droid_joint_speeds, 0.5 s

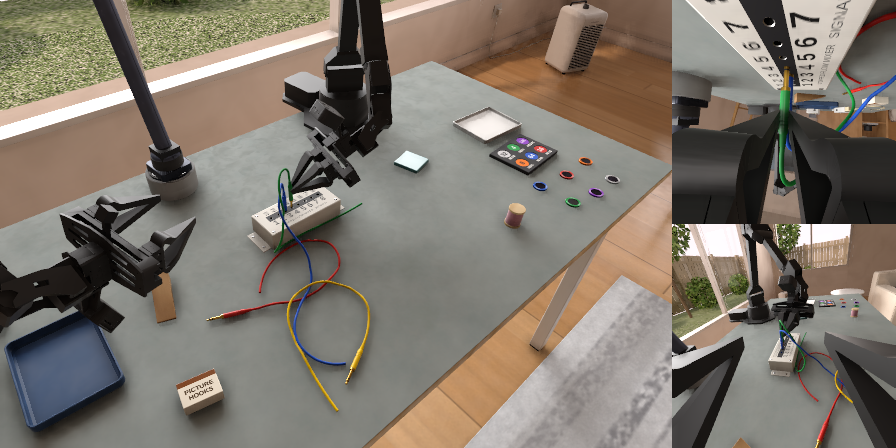R joints 20 3 125 92 77 56, 321 -162 978, -15 98 -12, 99 14 -6, 66. L joints 36 14 125 83 59 -132, 267 106 847, -29 -84 -46, 95 -33 0, 7. Camera 797 -364 1395, -50 55 -67, 73 68 2

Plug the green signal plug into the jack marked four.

[0.00, 0.00, 0.00, 0.00, 0.00, 0.00, 0.00, -0.01, 0.06, 0.02, 0.06, -0.01, -0.09, 0.97]
